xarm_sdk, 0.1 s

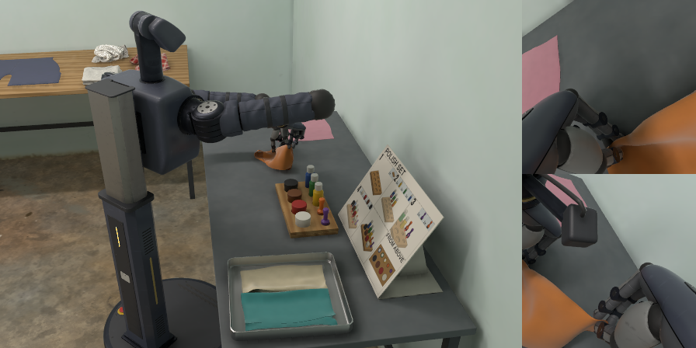R 525 -207 122, 9 -2 -100, 99 -14 9, 0, tips 17 33 124, 24 45 124, 6 43 124, -10 43 56, -22 42 51. L 612 -69 19, -22 9 -97, -85 47 24, 0, tips 14 -34 125, 24 -49 125, 8 -49 126, -10 -40 62, -21 -40 56. Base. Camera -996 -1266 1070, 68 54 -50, 62 -79 -1
right.set_servo_cartesian([525.5, -206.9, 121.6, 175.0, 0.6, 82.1])
right.set_gripper_position(0)
right.move_thumb(16.5, 33.4, 123.5)
right.move_index(24.4, 45.4, 124.0)
right.move_middle(5.6, 43.3, 123.6)
right.move_ring(-10.2, 43.1, 56.1)
right.move_little(-22.0, 41.7, 51.0)
left.set_servo_cartesian([611.8, -69.2, 19.0, 166.1, -1.7, -118.6])
left.set_gripper_position(0)
left.move_thumb(14.5, -34.1, 125.3)
left.move_index(24.4, -49.4, 125.5)
left.move_middle(8.4, -48.8, 126.4)
left.move_ring(-9.9, -40.2, 62.2)
left.move_little(-20.9, -39.8, 56.3)
base.move(0.0, 0.0, 0.0)

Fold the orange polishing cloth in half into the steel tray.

right.set_servo_cartesian([525.4, -206.9, 121.7, 175.0, 0.6, 82.1])
right.move_thumb(16.9, 50.6, 117.3)
right.move_index(20.7, 38.0, 120.5)
right.move_middle(5.0, 37.6, 120.1)
right.move_ring(-10.4, 43.4, 56.0)
right.move_little(-21.5, 41.5, 51.2)
left.set_servo_cartesian([611.6, -69.1, 19.2, 166.1, -1.7, -118.6])
left.move_thumb(17.5, -59.0, 115.6)
left.move_index(20.2, -38.6, 120.8)
left.move_middle(4.5, -36.7, 119.8)
left.move_ring(-9.9, -40.2, 59.2)
left.move_little(-20.9, -39.8, 54.3)
